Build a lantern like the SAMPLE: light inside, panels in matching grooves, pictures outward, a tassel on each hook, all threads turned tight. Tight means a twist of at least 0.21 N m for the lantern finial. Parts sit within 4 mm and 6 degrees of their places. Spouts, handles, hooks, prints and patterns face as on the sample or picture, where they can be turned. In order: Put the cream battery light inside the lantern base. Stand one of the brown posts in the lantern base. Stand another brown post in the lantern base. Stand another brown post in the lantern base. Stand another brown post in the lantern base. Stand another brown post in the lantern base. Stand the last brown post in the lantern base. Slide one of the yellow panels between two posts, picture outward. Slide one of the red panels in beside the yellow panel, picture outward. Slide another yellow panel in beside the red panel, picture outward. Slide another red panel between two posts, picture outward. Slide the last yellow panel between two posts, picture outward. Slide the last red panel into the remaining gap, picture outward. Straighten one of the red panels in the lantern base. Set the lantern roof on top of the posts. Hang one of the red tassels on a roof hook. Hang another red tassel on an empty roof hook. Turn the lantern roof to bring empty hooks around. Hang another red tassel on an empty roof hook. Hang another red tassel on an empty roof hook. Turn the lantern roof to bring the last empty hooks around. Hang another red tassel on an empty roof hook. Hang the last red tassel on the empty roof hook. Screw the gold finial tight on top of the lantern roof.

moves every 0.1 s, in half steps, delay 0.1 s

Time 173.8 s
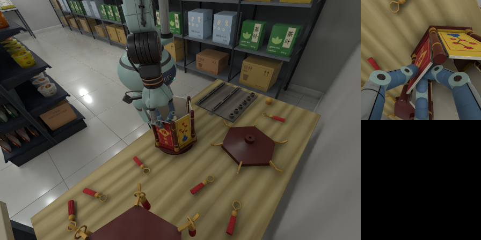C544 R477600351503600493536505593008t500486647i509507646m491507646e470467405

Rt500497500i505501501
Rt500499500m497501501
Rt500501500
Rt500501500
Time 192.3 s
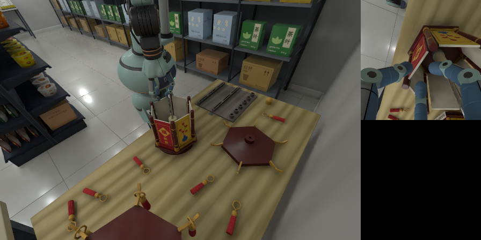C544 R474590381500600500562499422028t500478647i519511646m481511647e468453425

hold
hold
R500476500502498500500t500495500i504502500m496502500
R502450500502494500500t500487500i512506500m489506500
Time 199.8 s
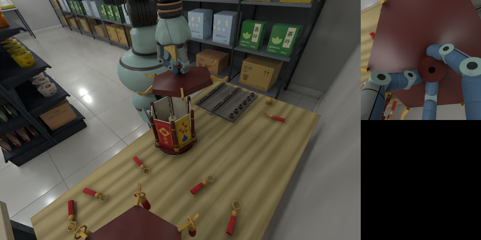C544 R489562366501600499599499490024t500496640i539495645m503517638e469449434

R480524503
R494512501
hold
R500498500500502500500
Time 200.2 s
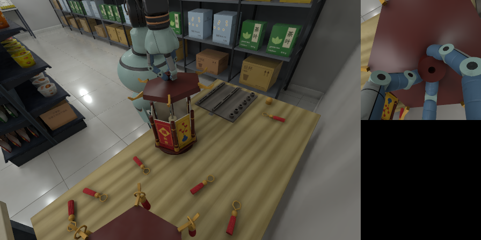C544 R485566366500600499599499489024t500496640i539495645m503517638e468449433

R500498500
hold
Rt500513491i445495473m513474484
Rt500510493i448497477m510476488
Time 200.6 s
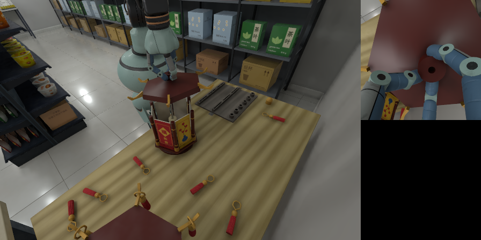C544 R485566366500600499599499488024t500496640i539495645m503517638e468449433

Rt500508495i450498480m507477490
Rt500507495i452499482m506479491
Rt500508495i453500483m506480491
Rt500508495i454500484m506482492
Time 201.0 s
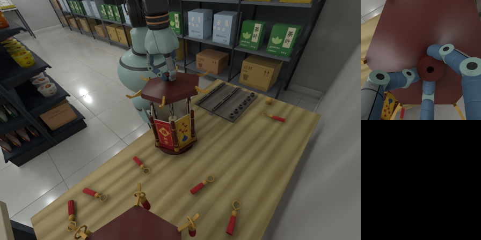C544 R485566367500600499599499488024t500492642i538497646m499513641e468449433

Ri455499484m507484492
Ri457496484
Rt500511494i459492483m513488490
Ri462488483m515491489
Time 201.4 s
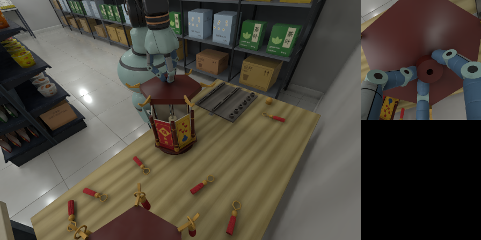C544 R485566367500600499599499488023t500489644i535506648m491508643e468449433

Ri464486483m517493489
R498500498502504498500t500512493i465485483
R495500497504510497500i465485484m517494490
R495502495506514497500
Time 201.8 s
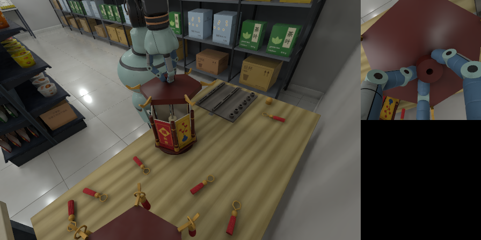C544 R484566366501600501599499484023t500489643i537502648m494510642e468450432

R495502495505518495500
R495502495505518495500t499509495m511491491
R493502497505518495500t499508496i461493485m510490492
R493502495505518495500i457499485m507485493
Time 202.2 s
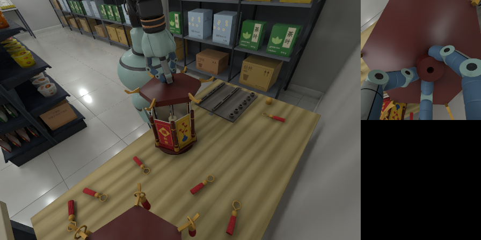C544 R483567365505600504596496471024t500491642i538498647m498512641e467451430

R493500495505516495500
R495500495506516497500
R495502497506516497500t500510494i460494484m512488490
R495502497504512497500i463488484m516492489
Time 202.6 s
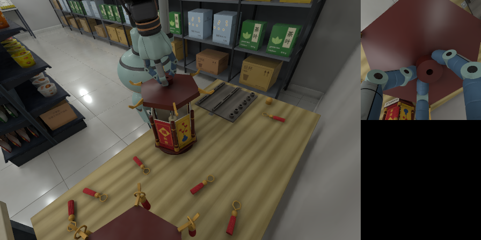C544 R482567364509599508591495459023t500488644i533508649m490506644e467451427

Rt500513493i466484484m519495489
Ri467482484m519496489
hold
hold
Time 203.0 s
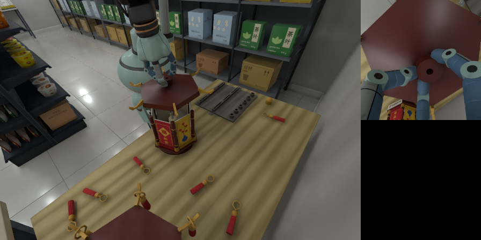C544 R482567364509599508590495457023t500491643i537501647m495511642e466452427

R500508500t499509495m513492491
R500516500498502502500i457499485m507485492
R500520500
R500520502
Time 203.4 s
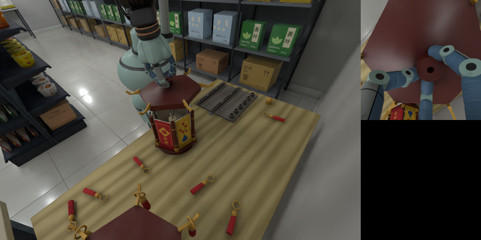C544 R482570364509599507590495456023t500491643i537501648m495510642e467452426

R500520500
R500520500i462490484m514491490
R500520500t500512493i465485483m518494489
R500522500i468481483m520497489
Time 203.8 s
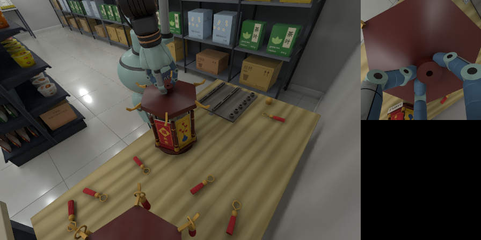C544 R482575364508599507590495456023t500488644i533508649m490506643e467454423

R500528500m519498489
R500534500
R500534502
R500530502t499508496i462492485m511491493
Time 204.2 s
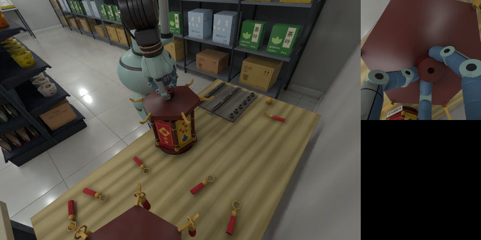C544 R482582364509599507590495456023t500492642i538499647m497512641e468456419

R502518502i457499485m507485493
hold
hold
R503492504
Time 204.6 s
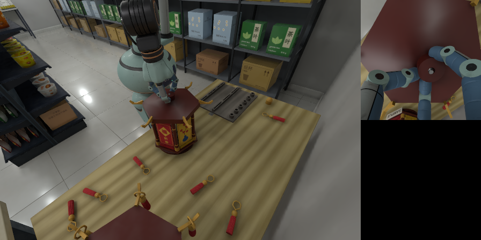C544 R482584364508599507590495457022t500492642i538500647m496510642e469457417

R502478502
R500468500i461492484m513491491
R500464498t500511493i464487484m516496490
R500462498t500512493i466484484m518498490
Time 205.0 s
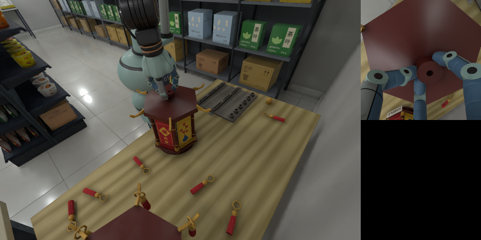C544 R482578364509599507590495456022t500489644i534507649m490504643e468455421

R500464498i467483484m518498490
R500464500
R500468502
R500470500i461491485m512493492
